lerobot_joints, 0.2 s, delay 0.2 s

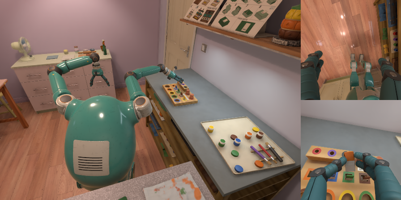R joints 132 2 109 83 53 41 -70, 616 -538 142, 15 -81 -57, -91 -34 23, 18, tips 0 -18 145, 12 16 146, -12 18 146. L joints 126 68 -71 102 -71 100 -25, 494 164 149, 0 0 -100, 0 -100 0, 126, tips 0 75 145, 12 -74 147, -12 -74 147. Torso joints 361. Base. Camera -664 -302 796, 82 2 -56, 4 -100 1
{"right_j1.pos": 132.0, "right_j2.pos": 2.2, "right_j3.pos": 108.5, "right_j4.pos": 82.8, "right_j5.pos": 53.4, "right_j6.pos": 41.1, "right_j7.pos": -70.3, "right_grip.pos": 14, "right_thumb_x.pos": 0.0, "right_thumb_y.pos": -18.1, "right_thumb_z.pos": 145.0, "right_index_x.pos": 11.5, "right_index_y.pos": 15.8, "right_index_z.pos": 146.5, "right_middle_x.pos": -11.5, "right_middle_y.pos": 18.5, "right_middle_z.pos": 146.2, "left_j1.pos": 126.3, "left_j2.pos": 68.2, "left_j3.pos": -71.0, "left_j4.pos": 101.8, "left_j5.pos": -71.2, "left_j6.pos": 100.4, "left_j7.pos": -25.5, "left_grip.pos": 100, "left_thumb_x.pos": 0.0, "left_thumb_y.pos": 75.1, "left_thumb_z.pos": 145.4, "left_index_x.pos": 11.5, "left_index_y.pos": -74.1, "left_index_z.pos": 146.5, "left_middle_x.pos": -11.5, "left_middle_y.pos": -74.1, "left_middle_z.pos": 146.5, "t1.pos": 361.4, "forward.pos": 0.0, "left.pos": 0.0, "turn_left.pos": 0.0}

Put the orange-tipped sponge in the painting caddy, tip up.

{"right_j1.pos": 114.6, "right_j2.pos": -1.4, "right_j3.pos": 92.4, "right_j4.pos": 64.0, "right_j5.pos": 45.9, "right_j6.pos": 47.2, "right_j7.pos": -39.3, "right_grip.pos": 13, "right_thumb_x.pos": 0.0, "right_thumb_y.pos": -16.9, "right_thumb_z.pos": 144.7, "right_index_x.pos": 11.5, "right_index_y.pos": 15.3, "right_index_z.pos": 145.8, "right_middle_x.pos": -11.5, "right_middle_y.pos": 17.6, "right_middle_z.pos": 145.9, "left_j1.pos": 126.3, "left_j2.pos": 68.2, "left_j3.pos": -70.9, "left_j4.pos": 101.8, "left_j5.pos": -71.2, "left_j6.pos": 100.4, "left_j7.pos": -25.5, "left_grip.pos": 100, "left_thumb_x.pos": 0.0, "left_thumb_y.pos": 75.2, "left_thumb_z.pos": 145.4, "left_index_x.pos": 11.5, "left_index_y.pos": -74.1, "left_index_z.pos": 146.5, "left_middle_x.pos": -11.5, "left_middle_y.pos": -74.1, "left_middle_z.pos": 146.5, "t1.pos": 361.4, "forward.pos": 0.0, "left.pos": 0.1, "turn_left.pos": 0.0}
